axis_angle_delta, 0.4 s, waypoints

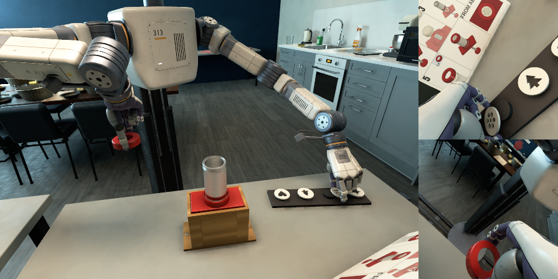R 342 -301 266, 0 0 -100, -90 43 0, 61, tips 15 8 124, 24 84 126, 7 84 125, -10 43 56, -22 41 51. L 719 183 25, 12 12 -98, -71 71 0, 32, tips 15 -14 124, 15 -79 126, 6 -43 74, -10 -40 66, -22 -39 59. Base. Camera 874 -459 509, -69 56 -46, 66 75 -6

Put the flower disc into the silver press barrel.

right position: -0.1 0.0 0.1; gripper: 4.5; thumb: 0.2 2.5 -0.3; index: -0.2 -1.1 -0.1; middle: 0.1 -1.2 -0.3; ring: 0.0 -0.1 0.1; little: 0.1 0.0 0.0
left position: 0.0 0.1 0.0; rotation: -0.49 0.52 -0.70 0.5; gripper: 1.0; thumb: 0.1 -2.6 -0.5; index: 0.2 2.3 -0.5; middle: 0.0 0.0 -0.5; ring: 0.0 0.0 -0.5; little: 0.1 -0.1 -0.3
base: 0.0 0.0 -0.1
